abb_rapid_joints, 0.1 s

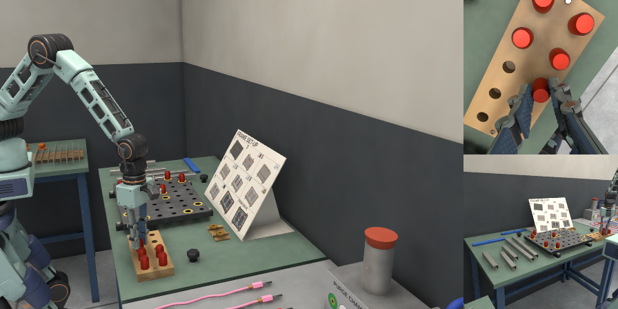R joints 50 44 3 97 -3 39 3, 383 -385 865, 0 0 -100, -74 -68 0, 23. Torso joints 390. Base. Camera 215 -1489 1454, 37 88 -29, 92 -39 -1
MoveAbsJ [49.6,44.5,2.9,97.0,-3.5,38.5,2.6], vmax, fine, tool0;
g_MoveTo 23.1;
Set_torso [390.1];
Set_base [0.0,0.0,0.0];

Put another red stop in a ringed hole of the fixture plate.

MoveAbsJ [49.3,40.9,3.0,97.2,-3.1,41.9,2.7], vmax, fine, tool0;
g_MoveTo 0.2;
